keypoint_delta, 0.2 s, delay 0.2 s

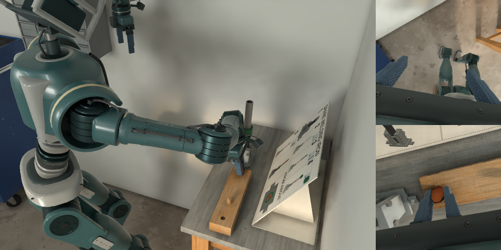R 177 837 931, 19 98 -8, -38 0 -93, 20. L -248 498 1278, 0 100 0, 48 0 -88, 110. Base. Camera 894, -1 57 82, 100 1 0

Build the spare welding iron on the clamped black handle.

R500470500493500483507500518 B500500500
